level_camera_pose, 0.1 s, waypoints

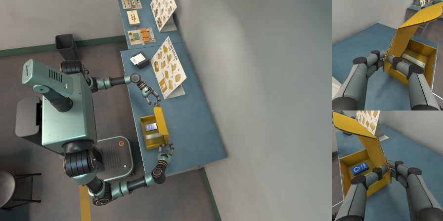R 112 1189 301, 26 42 87, 96 0 -29, 0, tips 0 -8 145, 12 5 146, -12 8 147. L 34 1188 597, 67 41 -62, -68 0 -73, 0, tips 0 7 144, 12 -6 146, -12 -10 146. Base. Camera 2167, 7 91 42, 100 -8 0
R528797325526542587596500471000t500500500i500500500m500500500 L508797399567541438432500427000t500500500i500500500m500500500 B500500500

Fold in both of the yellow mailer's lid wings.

R527797325535541584592500461000t500519490i500485492m500482492 L508797399573541445440500420000t500482490i500515493m500516492
